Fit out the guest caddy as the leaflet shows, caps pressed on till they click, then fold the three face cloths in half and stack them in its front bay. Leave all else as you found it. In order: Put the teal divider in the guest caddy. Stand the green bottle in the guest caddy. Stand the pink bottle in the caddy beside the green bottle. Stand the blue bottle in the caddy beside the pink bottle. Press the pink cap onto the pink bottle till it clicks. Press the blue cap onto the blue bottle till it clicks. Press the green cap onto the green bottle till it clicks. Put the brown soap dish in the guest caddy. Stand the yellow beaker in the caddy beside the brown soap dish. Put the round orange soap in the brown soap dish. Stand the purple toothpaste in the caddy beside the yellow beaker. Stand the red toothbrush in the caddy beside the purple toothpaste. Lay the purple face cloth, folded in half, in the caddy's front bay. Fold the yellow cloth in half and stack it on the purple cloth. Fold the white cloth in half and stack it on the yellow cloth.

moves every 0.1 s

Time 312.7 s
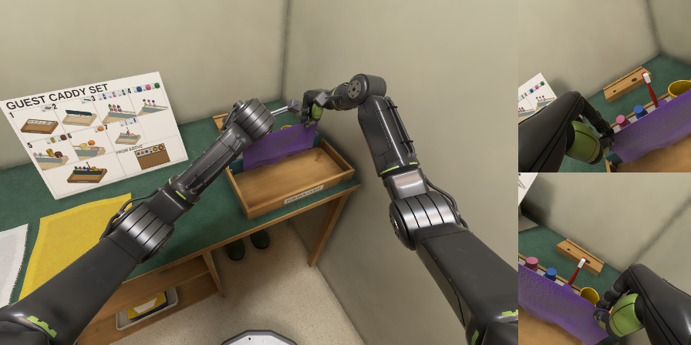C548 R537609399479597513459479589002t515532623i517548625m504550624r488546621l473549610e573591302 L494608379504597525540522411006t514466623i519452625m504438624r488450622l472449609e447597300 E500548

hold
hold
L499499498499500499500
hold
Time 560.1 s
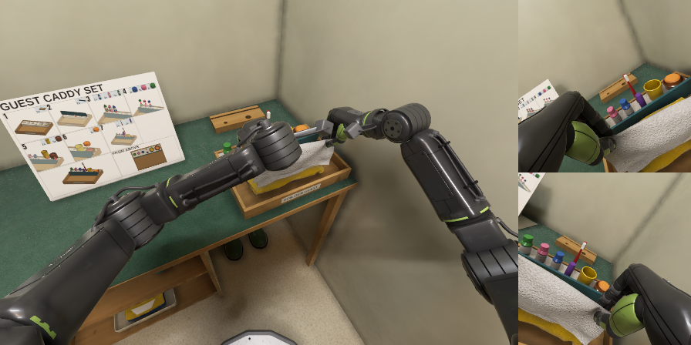C548 R549608376477595522466471590005t513530624i517551625m503551627r488547622l472549610e601598282 L505602360503595531534528410002t515469624i517453624m504453626r487453622l472451610e443593303 E500548

R500506499499500500500 L499506499
R500506499 L498506500e497500500
R499505499 L498506500499500499500
R499505499 L498505500
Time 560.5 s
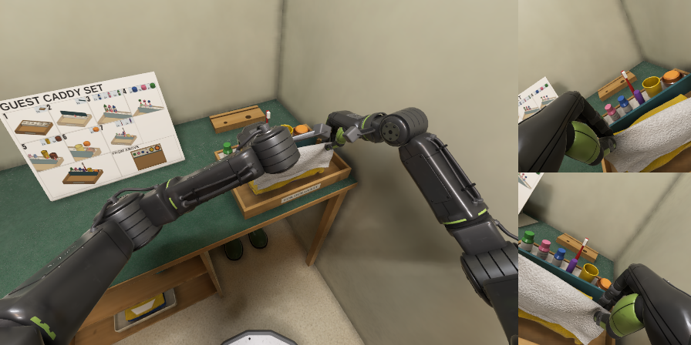C548 R549611376477595521466472590005t513530624i517551625m503551627r488547622l472549610e600598281 L505605360504595530534527410002t515469624i517453624m504453626r487453622l472451610e442593303 E500548

R499505500 L499505500
R499505500499501499500 L499505500
R499504500 L498506500
R498504499 L497506500499501500500
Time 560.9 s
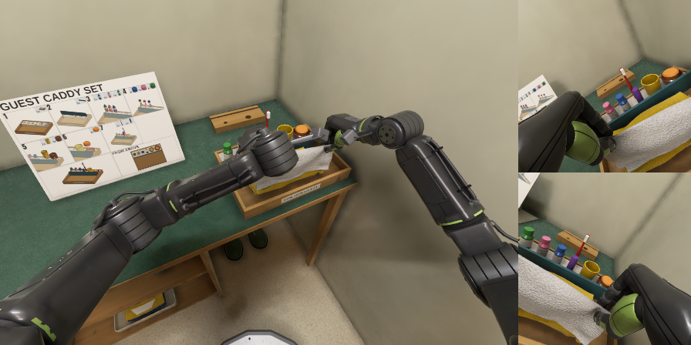C548 R549614376478595520467473590005t513530624i517551625m503551627r488547622l472549610e600599281 L505608360504595530534527410002t515469624i517453624m504453626r487453622l472451610e442595302 E500548

R498505499 L498505500
R499505499 L498505500
R500503500 L498504500
R499502500 L498502500
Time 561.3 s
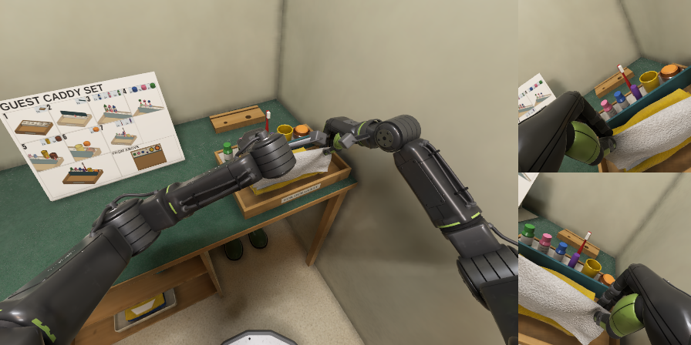C548 R549616376478595520467473590005t513530624i517551625m503551627r488547622l472549610e599600281 L505610361504596529533526409002t515469624i517453624m504453626r487453622l472451610e441596302 E500548

L499500499
hold
hold
hold
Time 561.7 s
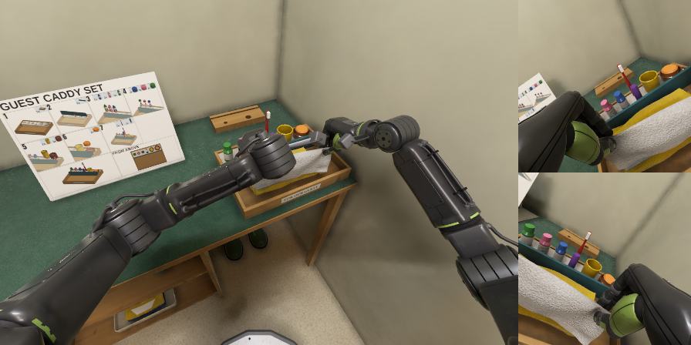C548 R549616376478595520467473590005t513530624i517551625m503551627r488547622l472549610e599600281 L505610361504596529533526409002t515469624i517453624m504453626r487453622l472451610e441596301 E500548

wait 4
R499499500 L498500500
R498500501499500500500 L498501500500499500500
R497500504499499500500 L498503501
R496500506499498499500 L498504501499498499500
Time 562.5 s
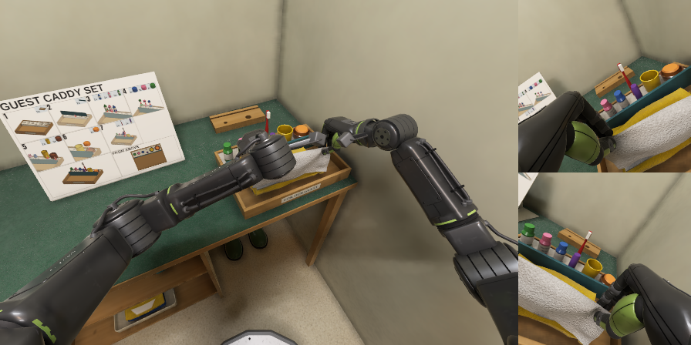C548 R548617378478596519466474590005t513530624i517551625m503551627r488547622l472549610e598600282 L504611361504596529534526410002t515469624i517453624m504453626r487453622l472451610e441596301 E500548

R496500506 L497505502
R496500506499499500500 L497505502499498500500
R496500506499498500500 L497505501500498500500
R496500506 L498505501500498499500
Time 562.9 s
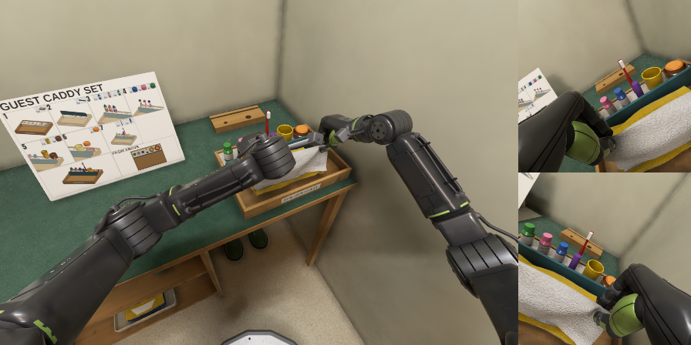C548 R547618381478596516463476590005t514530624i517551625m503551627r488547622l472549610e596599285 L504614363504596528537525410002t515469624i517453624m504453626r487453622l472451610e442597301 E500548

R496501506500499499500 L498505502
R496501506500499499500 L497504503499499500500
R497502505500498499500 L497504504499499500500
R497502505 L497505504499498499500
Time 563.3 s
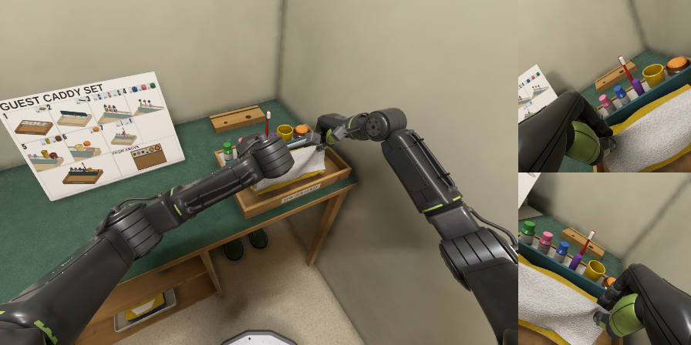C548 R546619384478596516461477589005t514530624i517551625m503551627r488547622l472549610e594598288 L503616364504596527539523411002t515469624i517453624m504453626r487453622l472451610e442597300 E500548

R497501505499499500500 L497505504
R496501504499499500500 L497504503500499500500
R497501503 L497503502500499500500
R498500502 L498502501
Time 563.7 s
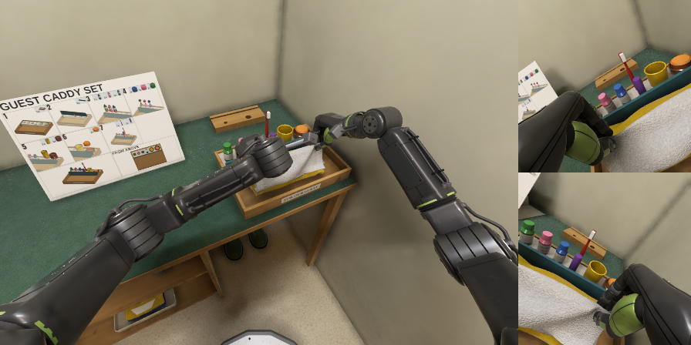C548 R545620386478597514460478589005t514530624i517551625m503550627r488547622l472549610e592597289 L502619366503596526541523412002t515469624i517453624m504453626r487453622l472451610e443598300 E500548

L498500500
R499499499500499500500
R499499499
hold
hold
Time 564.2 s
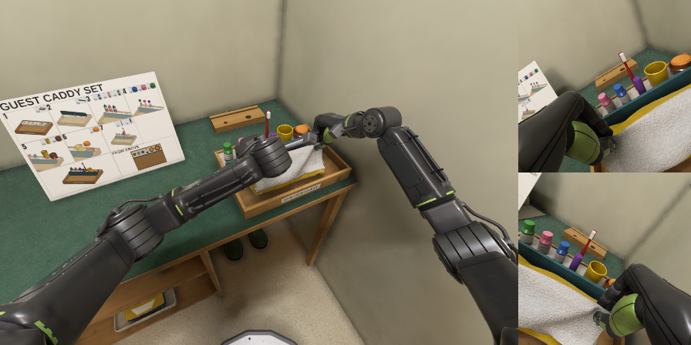C548 R545620386478597514459478588005t514530624i517551625m503550627r488547622l472549610e592597290 L502619366504596526541523412002t515469624i517453624m504453626r487453622l472451610e442598300 E500548

hold
R500498498 L499498498
R500497497500501500500 L500496498
R501496495501501500500 L501494496
R502495493501501500500 L501492495501501500500
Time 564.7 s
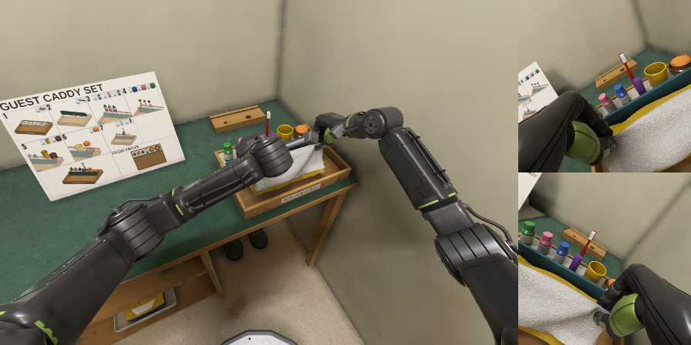C548 R545620385478596515460477589005t514530624i517551625m503550627r488547622l472549610e592597289 L502618366503596526541523412002t515469624i517453624m504453626r487453622l472451610e443598300 E500548

R503495492501501500500 L501491494
R502495492501501500500 L501491494501501501500e499495503
R502495492501501500500 L502491493
R502494492501501500500 L501491494501501501500
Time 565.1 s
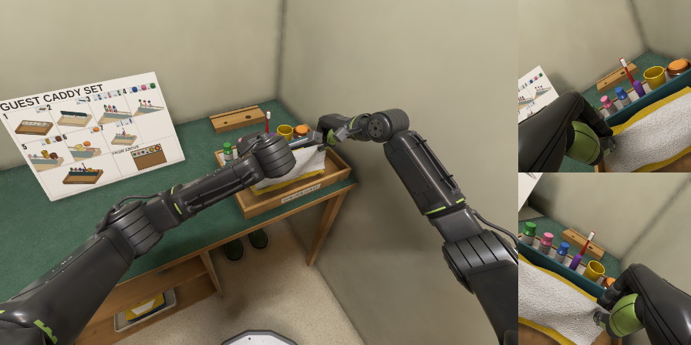C548 R546618382478596517461476589005t514530624i517551625m503551627r488547622l472549610e595598287 L503614363503596528539524411002t515469624i517453624m504453626r487453622l472451610e442597301 E500548

R502494492501501501500 L501492493
R502495492 L502491493501501500500
R503495492500502500500 L502491494501501500500
R503495492501502500500 L501491494
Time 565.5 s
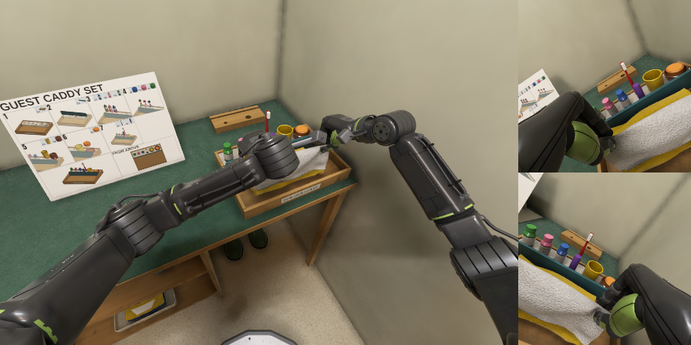C548 R547616379478596518463475589005t514530624i517551625m503551627r488547622l472549610e597599284 L504611361503596529538526411002t515469624i517453624m504453626r487453622l472451610e443596301 E500548

R502495493 L501491494500501500500
R501495493501501500500 L501491494501502500500
R501496495 L500493496
R501497496 L500496497
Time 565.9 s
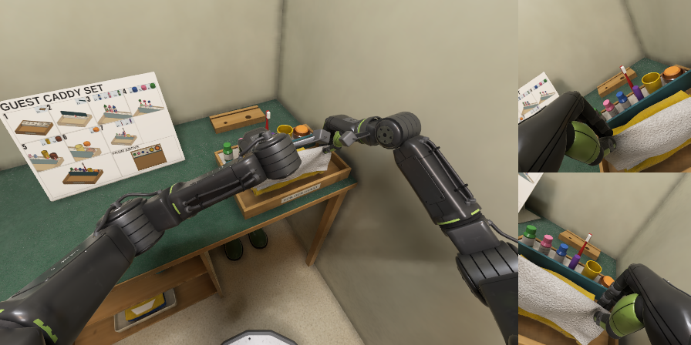C548 R549615377478596520464473590005t513530624i517551625m503551627r488547622l472549610e599599282 L505608359503595530536527411002t515469624i517453624m504453626r487453622l472451610e443596302 E500548

hold
hold
hold
hold
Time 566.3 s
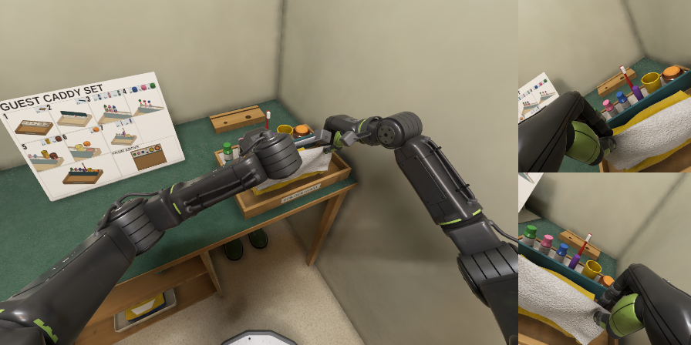C548 R549615377478596519464474590005t513530624i517551625m503551627r488547622l472549610e599599282 L505608359503595530536527411002t515469624i517453624m504453626r487453622l472451610e443595302 E500548

hold
hold
hold
hold
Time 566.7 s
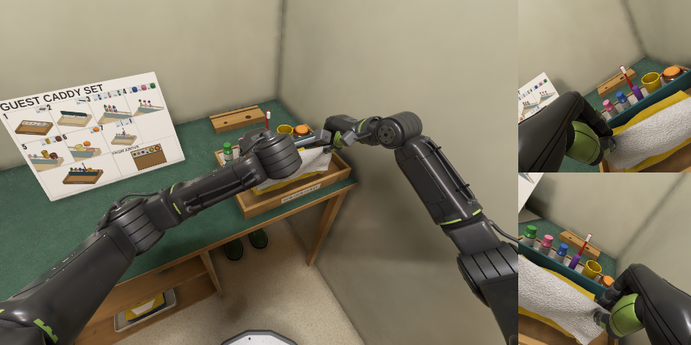C548 R549615377478596519464474590005t513530624i517551625m503551627r488547622l472549610e599599282 L505608359503595530536527411002t515469624i517453624m504453626r487453622l472451610e443595302 E500548

hold
hold
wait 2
R499499500 L498499500
R498500501
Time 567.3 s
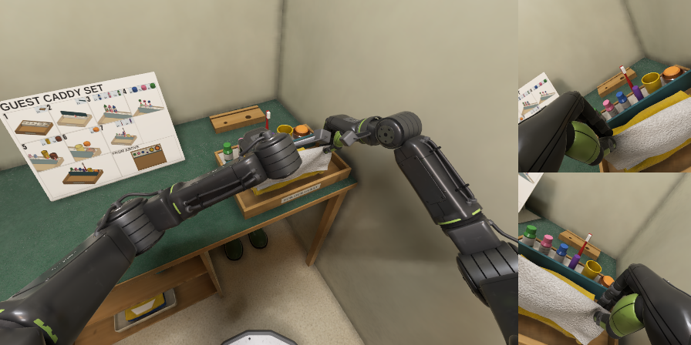C548 R549615377478596519464474590005t513530624i517551625m503551627r488547622l472549610e599599282 L505608360503595530536527411002t515469624i517453624m504453626r487453622l472451610e443595302 E500548

R497501502 L497500502
R497502503500500500500 L496501503
R497502504 L496501503499500500500
R497501504499500501500 L497501503
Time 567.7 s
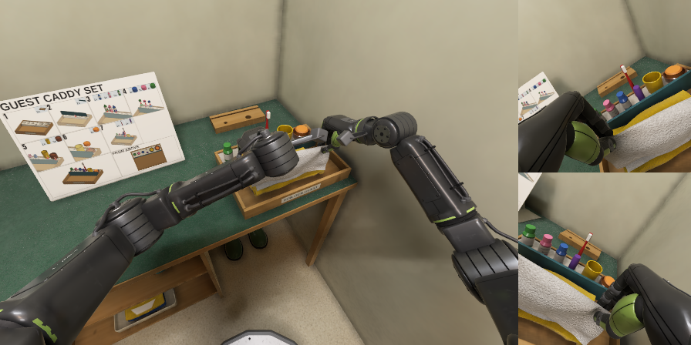C548 R548616379478596519464474590005t513530624i517551625m503551627r488547622l472549610e598599283 L504609361503596529536526410002t515469624i517453624m504453626r487453622l472451610e443595302 E500548

R497500504 L497501504
R498500504500500500500 L497501504
R497500503 L496501504
R497500503 L496501504500501500500
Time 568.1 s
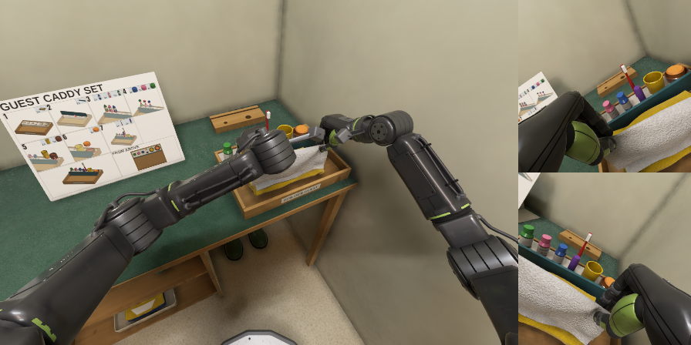C548 R547617380477596518464474590005t513530624i517551625m503551627r488547622l472549610e596599284 L503610363503596529536526410002t515469624i517453624m504453626r487453622l472451610e442595302 E500548

R497500503 L496501504
R497500503 L496500504
R497500503 L496500504
R498500503 L496501504
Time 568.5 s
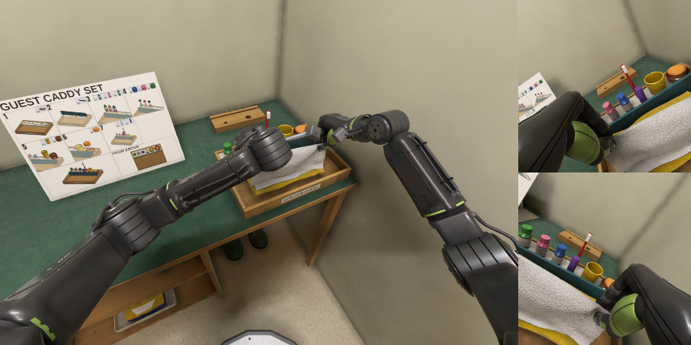C548 R546618382477596518464474590005t513530624i517551625m503551627r488547622l472549610e595599286 L502611365503596529535526410002t515469624i517453624m504453626r487453622l472451610e441595302 E500548

R498499502500501500500 L497501503
R498499501 L498500501
L498499500
hold
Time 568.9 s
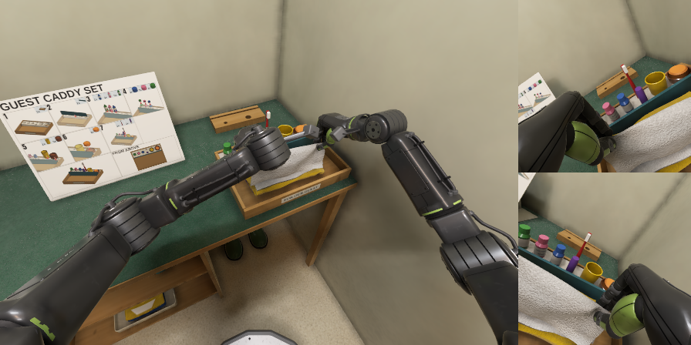C548 R546618383477596518465474590005t513530624i517551625m503551627r488547622l472549610e594599286 L502611366503596529535526410002t515469624i517453624m504453626r487453622l472451610e441595302 E500548

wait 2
R499499500 L499499499
R499499501499500499500 L498500500
R498500502 L498501502499500500500
R498501502 L497502503
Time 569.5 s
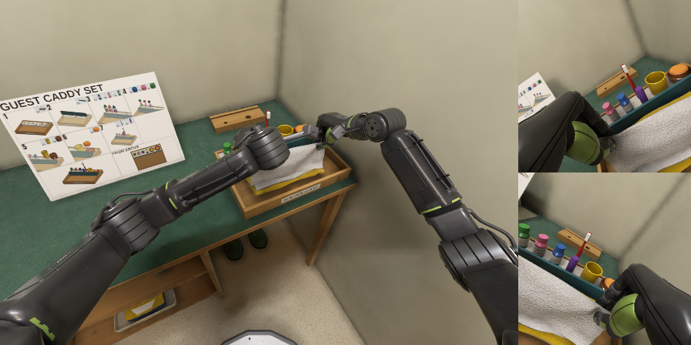C548 R545618384478596517465475590005t513530624i517551625m503551627r488547622l472549610e594598287 L502612367503596528535525410002t515469624i517453624m504453626r487453622l472451610e441595302 E500548

R498502502 L497502503500501499500
R498501502 L497503502500501499500
R497501502 L497503502
R498501503500501499500 L498502503
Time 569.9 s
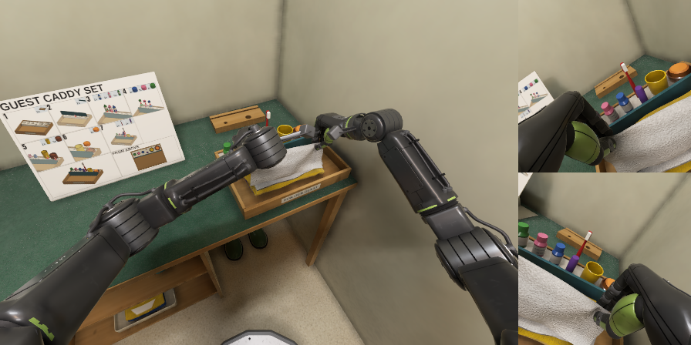C548 R545619385478596517465475590005t513530624i517551625m503551627r488547622l472549610e592598288 L501613368504596528535525410002t515469624i517453624m504453626r487453622l472451610e440596301 E500548

R498501503 L498502503
R498500502 L498502503e498497502
R498500501 L497502502
R498500501
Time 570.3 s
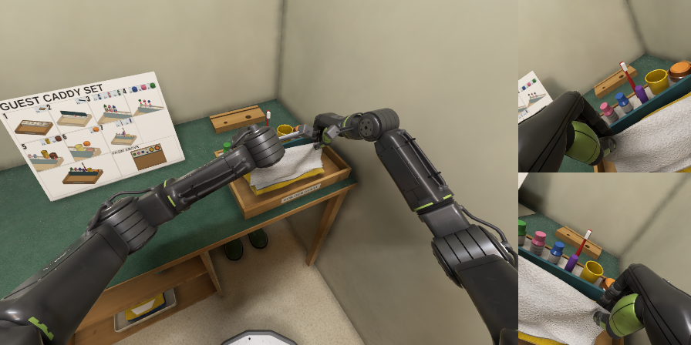C548 R544620386479596517465476591005t513530624i517551625m503551627r488547622l472549610e591598289 L500615370504596528535525410002t515469624i517453624m504453626r487453622l472451610e440595302 E500548

L498500500499501499500
hold
L499499499500500500500
hold
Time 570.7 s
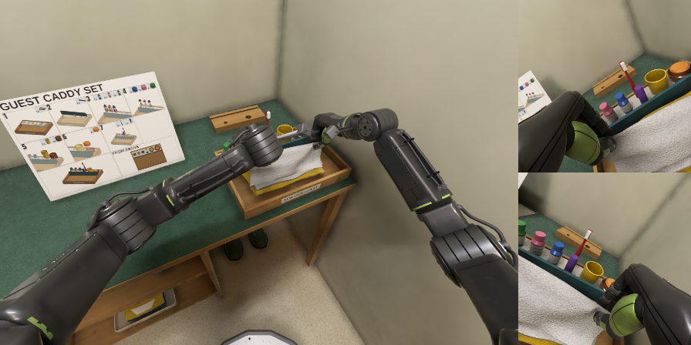C548 R544620387479596517465476591005t513530624i517551625m503551627r488547622l472549610e591598289 L500615371505596527534524409002t515469624i517453624m504453626r487453622l472451610e439595302 E500548

hold
hold
R499499499 L498500500
R498500500 L498501501
R498501501499501500500 L497502502
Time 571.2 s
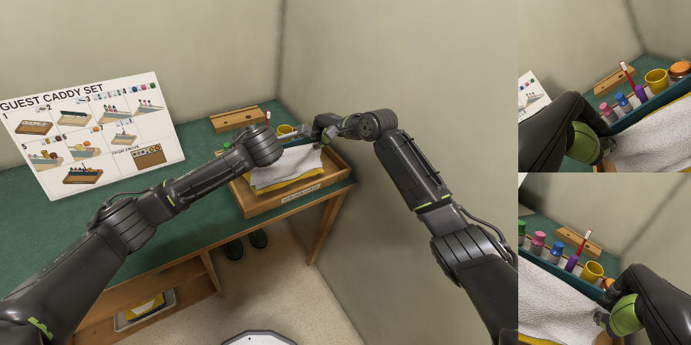C548 R544621387479596517465476591005t513530624i517551625m503551627r488547622l472549610e591598289 L500616371505596527534524409002t515469624i517453624m504453626r487453622l472451610e439595302 E500548

R498501502 L497503503
R498502502 L497503504500501500500
R498502502 L497503504
R498501502500501500500 L496503503
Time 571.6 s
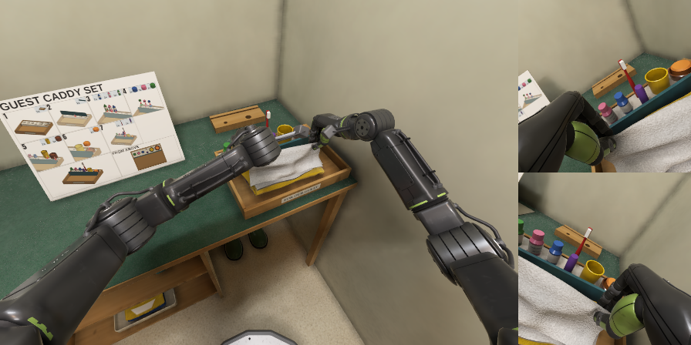C548 R544622388479596517466477591005t513530624i517551625m503551627r488547622l472549610e589598290 L499617373505596527534524409002t515469624i517453624m504453626r487453622l472451610e439595302 E500548

R498501501 L496504503
R497502501 L497504503
R498502502 L497504503
R498502502 L498503503500501500500
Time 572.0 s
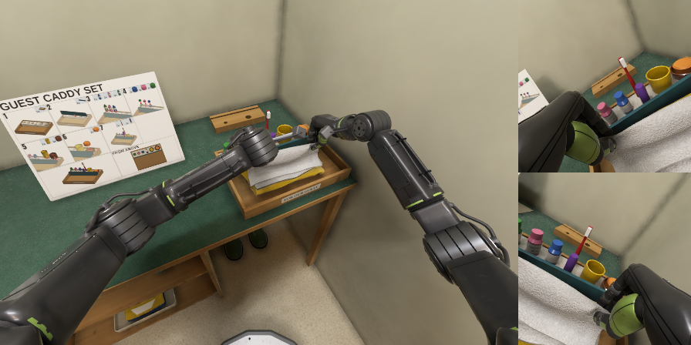C548 R543623389479596517467477591005t513530624i517551625m503551627r488547622l472549610e588598291 L499620375505596527534524409002t515469624i517453624m504453626r487453622l472451610e439596301 E500548

R498502501500501500500 L498503502
R498502501 L498503501
R498502501 L498504501
R498501501 L498504502
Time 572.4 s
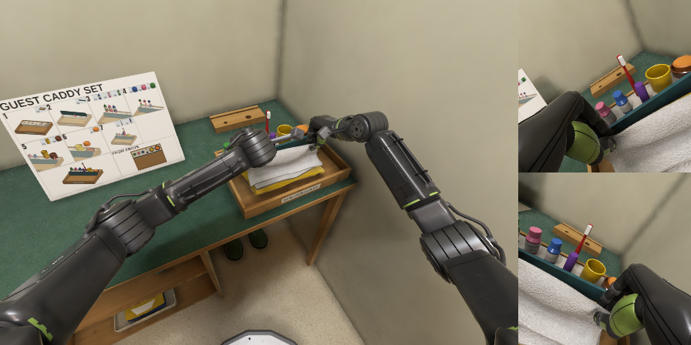C548 R542625390479596517467477592005t513530624i517551625m503551627r488547622l472549610e587599291 L498621376505596527533524409002t515469624i517453624m504453626r487453622l472451610e438596301 E500548

R498501501 L498504502
R498502501499500499500 L498504502
R499502501 L498504501499501499500
R499501501500501500500 L498503501
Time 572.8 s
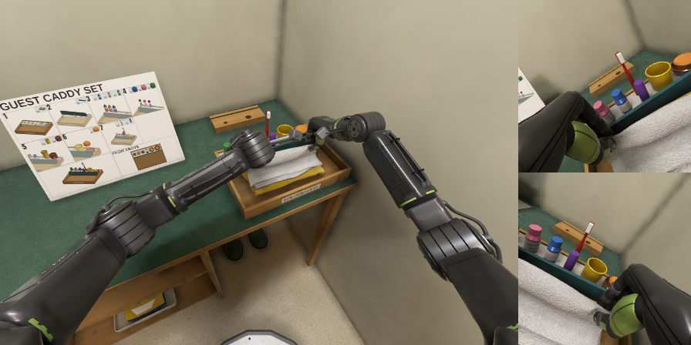C548 R542626391480597516467478592005t513530624i517551625m503551627r488547622l472549610e586598292 L498624377505596526532523408002t515469624i517453624m504453626r487453622l472451610e438597301 E500548

R499501501 L498502501500500500500
R499500500
hold
hold
hold
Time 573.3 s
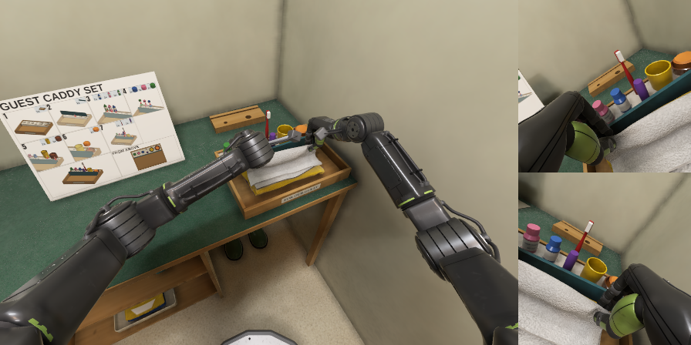C548 R542627392479597516468478592005t513530624i517551625m503551627r488547622l472549610e586598292 L498625378505596526532523408002t515469624i517453624m504453626r487453622l472451610e439597300 E500548

R499499499 L499499499
R499500499 L499501499
R499502499 L498502499
R499502499 L499503499
R499502500 L499503500
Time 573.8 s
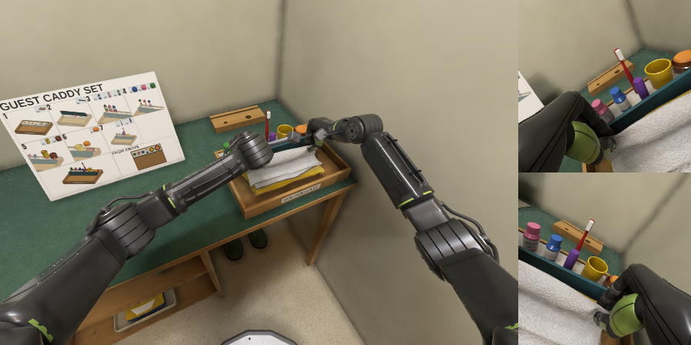C548 R542628392479597516468478592005t513530624i517551625m503551627r488547622l472549610e585599292 L497626378505596526532523408002t515469624i517453624m504453626r487453622l472451610e438597300 E500548

R499502500 L499503500
R499502499 L498503500
R499502499 L498503499
R499502499 L499503499
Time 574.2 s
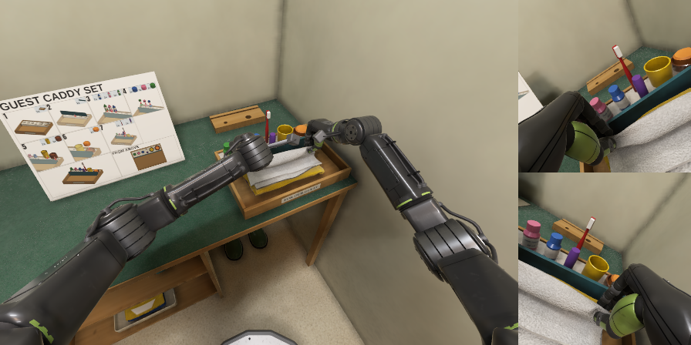C548 R542629392479597516468478592005t513530624i517551625m503551627r488547622l472549610e585599292 L497627378505596526532523408002t515469624i517453624m504453626r487453622l472451610e439598300 E500548

R499502500 L499503499
R500502500 L499503499
R499501499 L499502500
hold
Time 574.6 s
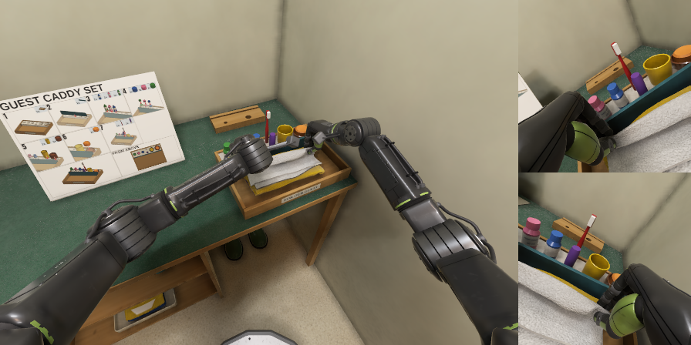C548 R542631392480597516468478592005t513530624i517551625m503551627r488547622l472549610e584599292 L497629378505596526532523408002t515469624i517453624m504453626r487453622l472451610e439598299 E500548

L499499499
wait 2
R499498500 L499498499500500499500
L498498501
R499498501500499500500 L497497502
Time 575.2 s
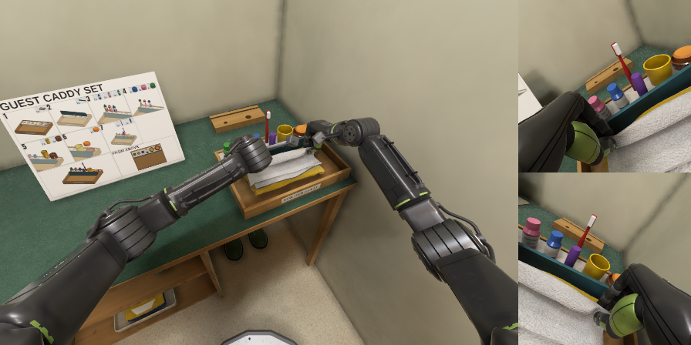C548 R541631392479597516468478592005t513530624i517551625m503551627r488547622l472549610e584599292 L497629379506596526533522408002t515469624i517453624m504453626r487453622l472451610e439598299 E500548

R499498501 L497497502
R498498501 L498497502
R499498501 L498497502
R499498500
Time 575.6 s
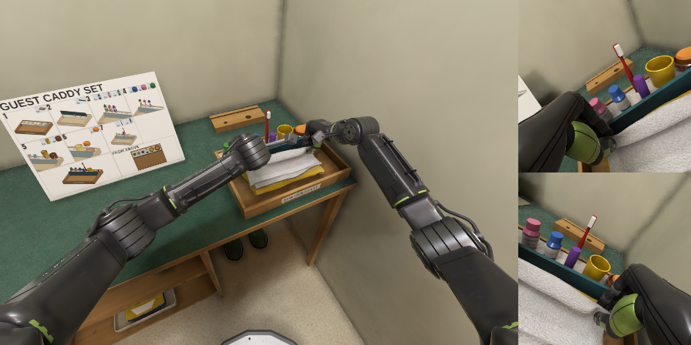C548 R541631393479597516467478592005t513530624i517551625m503551627r488547622l472549610e584599293 L496628380506596526533522408002t515469624i517453624m504453626r487453622l472451610e439598300 E500548

hold
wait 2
Rt503518495i503487495m502493496r500502500l499502500 Lt502481494i502510496m501504497r500498500l500498500
Rt503508498i504499499m501504499r499510501l498509501 Lt501490497i503499499m500494499r499490501l498491501
Rt502497500i502515501m501511499r499523502l499519500 Lt500501500i502484502m500485500r500485500l499483500
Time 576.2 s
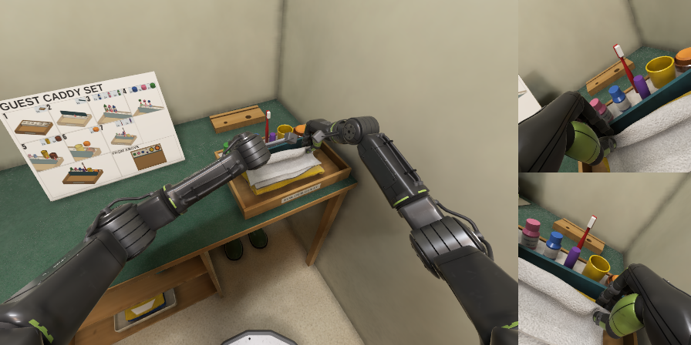C548 R541631393479597516467478592006t514530624i520551626m504551627r487548622l472550610e583599293 L496628380506596526533522408002t515469624i518453625m504452626r487452622l472451610e439598300 E500548

Rt500493500i500518500m500520500r500516500l500520500 Lt500505501i502483502m500483500r500485500l500479500
Rt500491501i500517500m500516498r501509499l501514499 Lt499508501i501484501m500484500l501487499
Ri500510499r501506498l501507499 Lt500505500i501491499m500492499r500492500l501494499
Rt500498500i500504499m500502498l501503499 Li501496499m500497500
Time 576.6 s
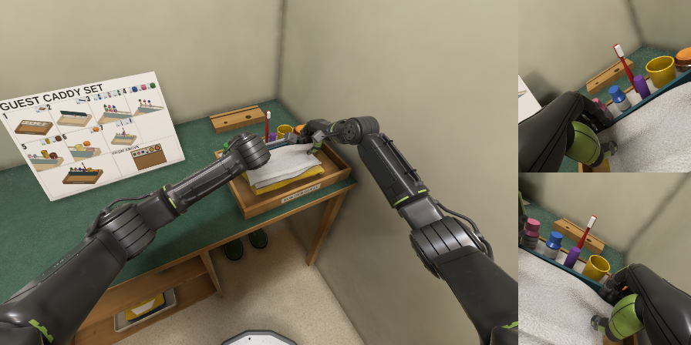C548 R541631393479597516467478592033t515523625i521570626m504571625r488567622l472571609e583599293 L496628380506596526533522408026t515474624i521434626m504432625r487435622l472430609e439598300 E500548

hold
Rt500501500i500499500m500499500
hold
Li500501500
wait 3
L500498499
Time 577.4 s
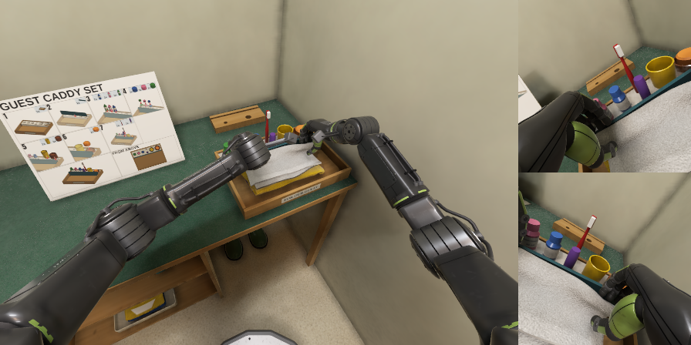C548 R541631393479597516467478592032t515523625i521570625m504570625r488571621l473573609e583599293 L496628380506596526533522408026t515474624i521433625m504432626r487432622l472430609e439598300 E500548

L500496498
R499497499 L500494498
R499496499 L499494498
R499494499 L500494498
